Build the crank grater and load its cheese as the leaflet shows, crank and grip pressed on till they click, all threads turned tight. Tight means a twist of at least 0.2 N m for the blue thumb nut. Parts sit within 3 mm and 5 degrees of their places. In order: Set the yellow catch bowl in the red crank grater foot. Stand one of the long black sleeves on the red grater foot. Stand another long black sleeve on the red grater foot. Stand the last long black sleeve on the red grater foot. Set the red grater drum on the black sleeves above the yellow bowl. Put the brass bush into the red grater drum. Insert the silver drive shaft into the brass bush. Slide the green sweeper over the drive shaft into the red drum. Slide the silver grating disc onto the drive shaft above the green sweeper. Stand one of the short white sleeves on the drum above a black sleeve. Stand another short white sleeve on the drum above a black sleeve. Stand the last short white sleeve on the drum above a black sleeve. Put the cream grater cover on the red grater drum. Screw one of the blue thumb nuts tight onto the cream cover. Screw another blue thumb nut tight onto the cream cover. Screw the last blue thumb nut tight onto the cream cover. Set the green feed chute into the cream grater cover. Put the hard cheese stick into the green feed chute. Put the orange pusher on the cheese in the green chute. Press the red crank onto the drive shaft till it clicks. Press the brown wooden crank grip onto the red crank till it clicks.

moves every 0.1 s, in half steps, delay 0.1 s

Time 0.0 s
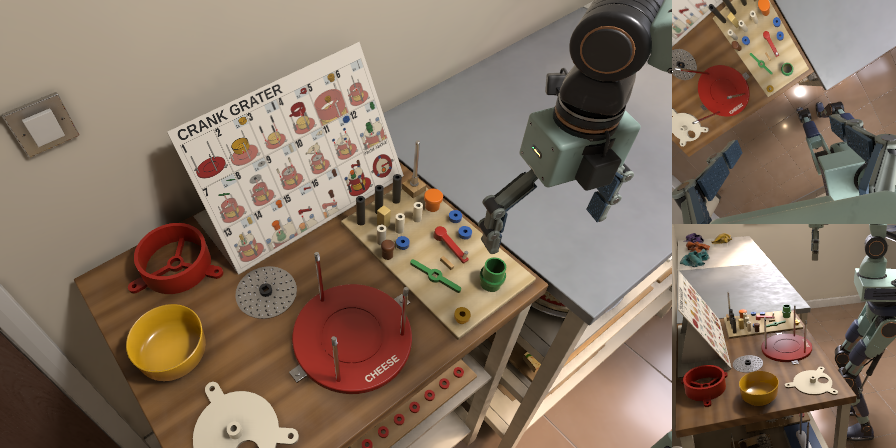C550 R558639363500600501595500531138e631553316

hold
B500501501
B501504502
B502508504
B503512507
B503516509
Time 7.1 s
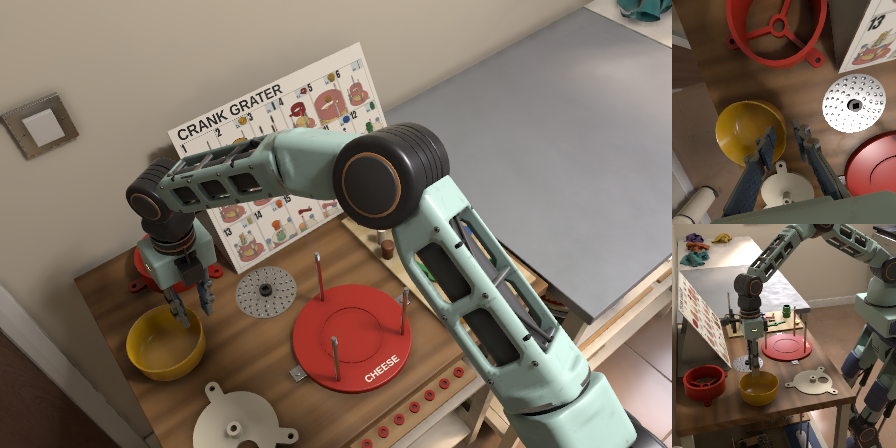C550 R428702375492600495579509561031e508597348

R501518498
R498510499
hold
hold
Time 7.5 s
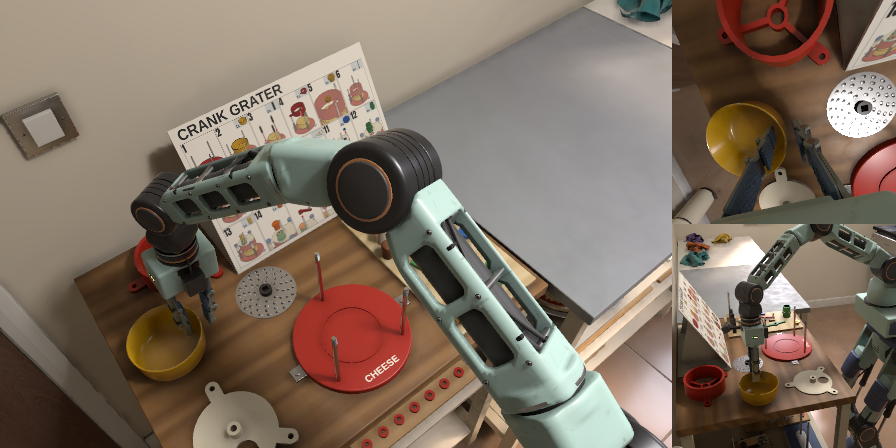C550 R428707375492600495579509561031e507599349

R500500500500498500469
hold
hold
hold
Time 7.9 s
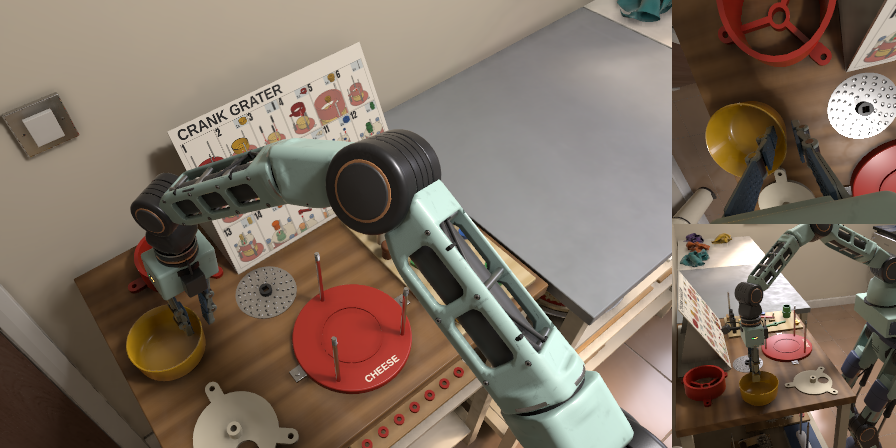C550 R428707375492600495578509562023e507599349

hold
hold
hold
hold
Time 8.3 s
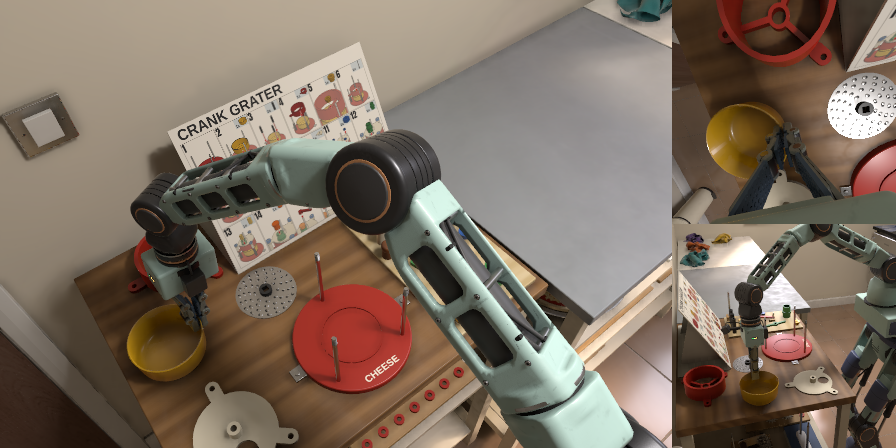C550 R428707375492600495578509562003e507599349

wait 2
R511466500
R523434501
R549422504499502502500e554442495
R575434504e570438495
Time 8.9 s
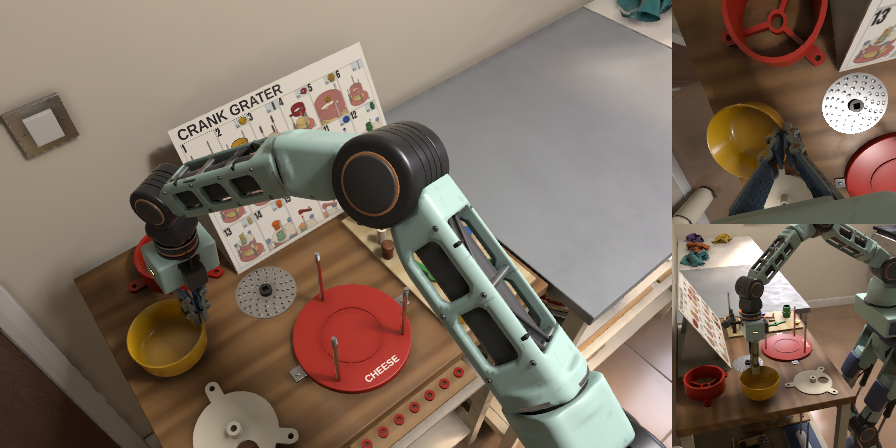C550 R429703375492600495578509562002e510594347

R593442508e578436490
R595450507
R595454507
R595454507498502499500
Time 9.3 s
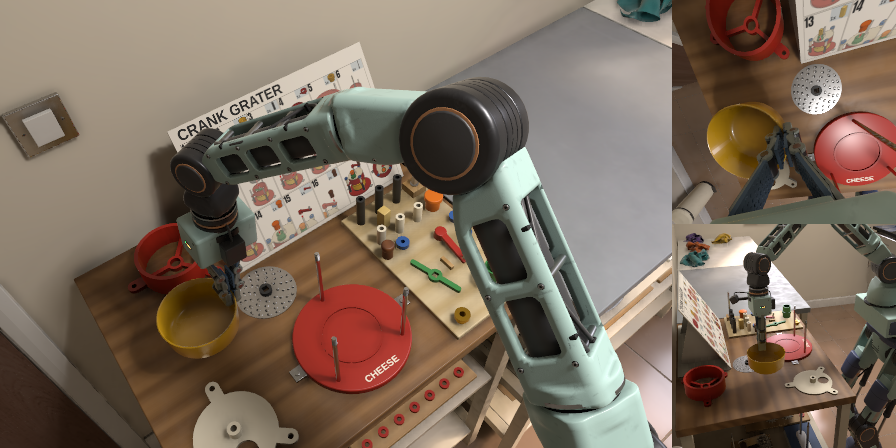C550 R446689376491600495579510561002e526581345

R596454505
R596456505
R598456505
R597454507
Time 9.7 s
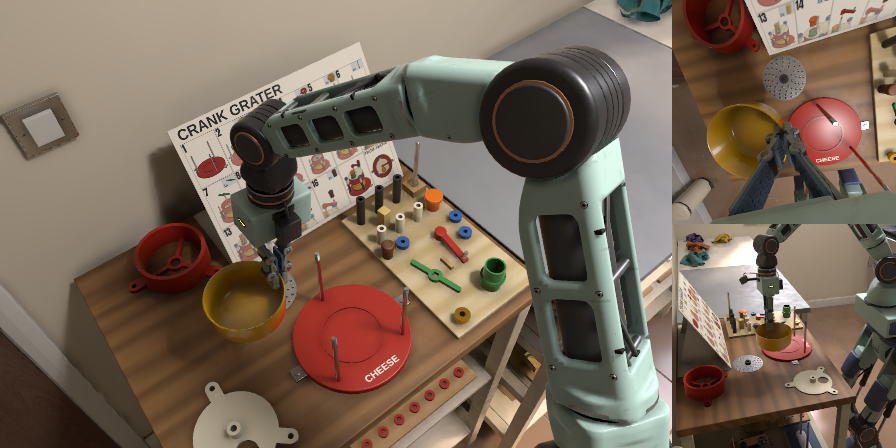C550 R467680377491600496579510561002e541569337

R597454507499502497500
R595456507
R597458507e542472448
R593470506e537478455
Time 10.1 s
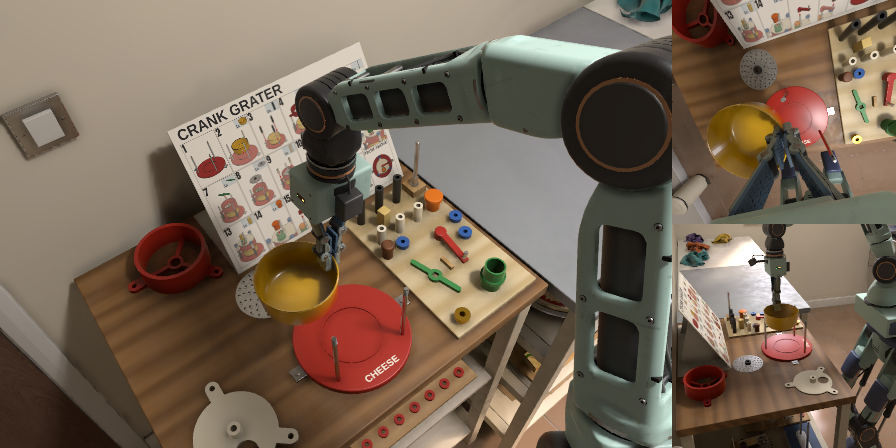C550 R491669379492600496579509560002e552561325

R576514505
R551562503
R525592502
R508598501
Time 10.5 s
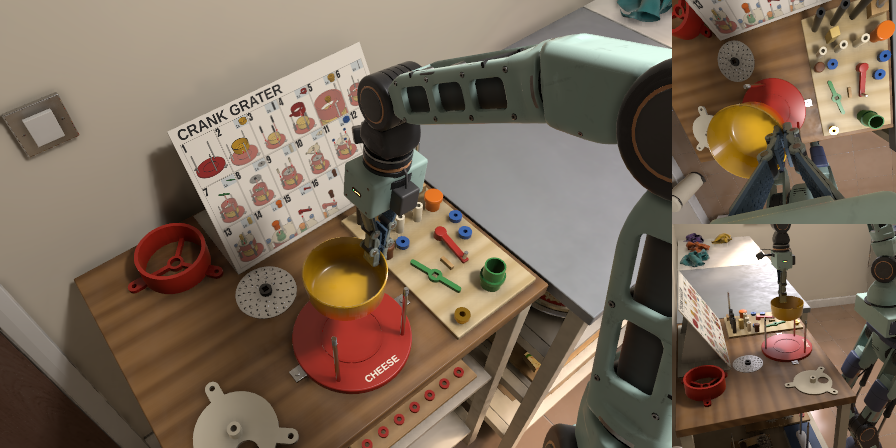C550 R507672380492600495580509560002e558559321

R500598500
R498592499
R499572497
R500546500
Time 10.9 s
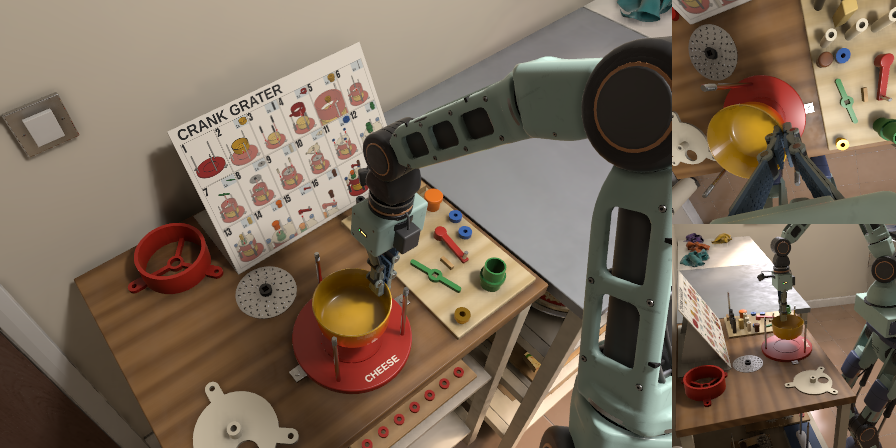C550 R508693380493600495580509560002e557565334

R500526500
R500514500
hold
R500500500
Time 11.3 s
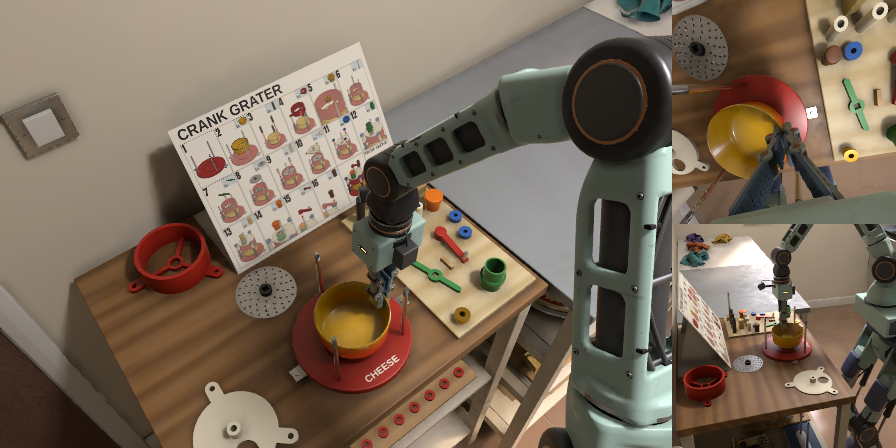C550 R508700380493600495579509560002e556568338

R499500502499502502500
R500500500
hold
hold
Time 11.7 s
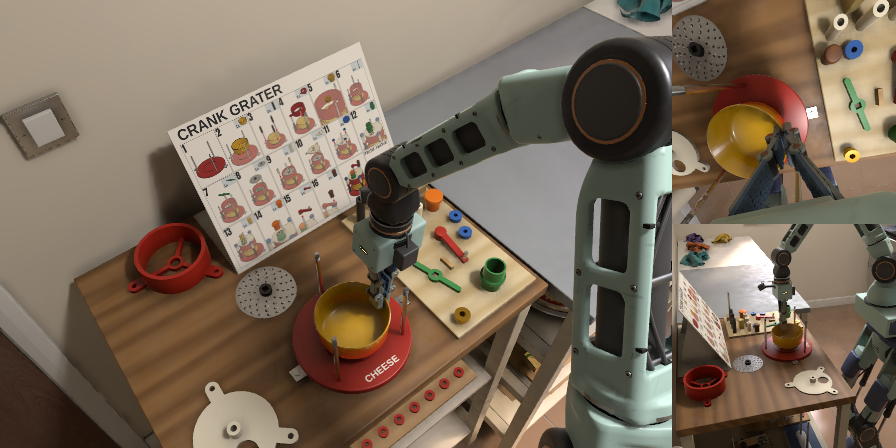C550 R508701380492600495580509559002e556568338

hold
R499504502
R497510503499498502500
R497514503498498504500
